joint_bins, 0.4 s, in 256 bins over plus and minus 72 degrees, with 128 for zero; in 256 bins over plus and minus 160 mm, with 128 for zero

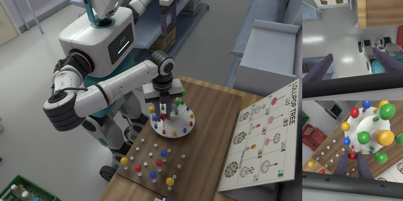R joints 118 48 -103 111 -70 91 -64, 413 -206 171, 0 0 -100, 83 56 0, 26. L joints 138 76 -93 131 129 -113 64, 250 299 259, 0 0 -100, 0 -100 0, 128. Torso joints 355. Base. Camera 612 -690 823, -31 61 -73, 92 40 -6

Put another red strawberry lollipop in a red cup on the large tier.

126 128 127 129 126 126 128 41 128 128 128 128 128 128 128 255 128 128 128 128
